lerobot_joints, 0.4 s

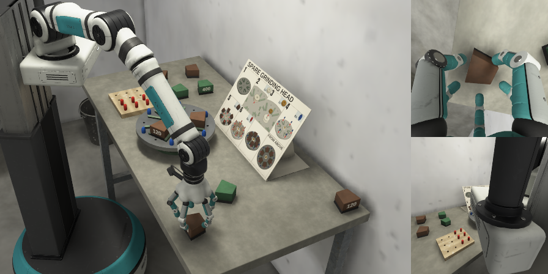R joints 41 71 62 0 47 -35, 564 -445 70, 0 0 -100, 99 -11 0, 80, tips 0 -48 146, 45 -15 146, 28 39 147, -28 38 146, -45 -15 146. Torso joints 822. Base. Camera 629 -1442 1082, -3 81 -58, 100 5 2
{"j1.pos": 41.5, "j2.pos": 71.0, "j3.pos": 61.7, "j4.pos": -0.1, "j5.pos": 47.2, "j6.pos": -35.2, "grip.pos": 50, "thumb_x.pos": 0.0, "thumb_y.pos": -48.1, "thumb_z.pos": 146.4, "index_x.pos": 45.1, "index_y.pos": -14.6, "index_z.pos": 146.4, "middle_x.pos": 28.5, "middle_y.pos": 38.8, "middle_z.pos": 146.5, "ring_x.pos": -27.6, "ring_y.pos": 38.1, "ring_z.pos": 146.0, "little_x.pos": -45.2, "little_y.pos": -14.7, "little_z.pos": 146.1, "t1.pos": 822.0, "forward.pos": 0.0, "left.pos": 0.0, "turn_left.pos": 0.0}

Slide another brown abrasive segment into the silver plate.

{"j1.pos": 41.5, "j2.pos": 74.9, "j3.pos": 58.9, "j4.pos": -0.1, "j5.pos": 46.0, "j6.pos": -35.2, "grip.pos": 50, "thumb_x.pos": 0.0, "thumb_y.pos": -48.6, "thumb_z.pos": 146.4, "index_x.pos": 45.0, "index_y.pos": -14.6, "index_z.pos": 146.3, "middle_x.pos": 28.3, "middle_y.pos": 38.7, "middle_z.pos": 146.5, "ring_x.pos": -27.9, "ring_y.pos": 37.5, "ring_z.pos": 145.9, "little_x.pos": -45.3, "little_y.pos": -14.8, "little_z.pos": 146.1, "t1.pos": 822.0, "forward.pos": 0.0, "left.pos": 0.0, "turn_left.pos": 0.0}
